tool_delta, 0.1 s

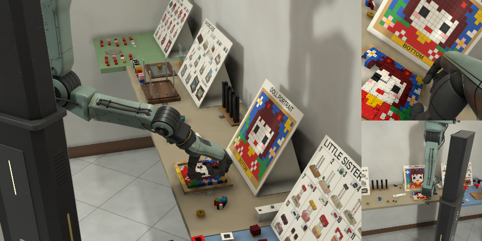R 49 900 1488, 2 100 5, 98 -3 19, 29, tips 22 23 129, 22 90 131, 8 53 88, -13 48 78. Base. Camera 940, -2 43 90, 100 5 0

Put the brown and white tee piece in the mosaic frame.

R511503463500500500501t500500500i500499500m500500500r500500500 B500500500
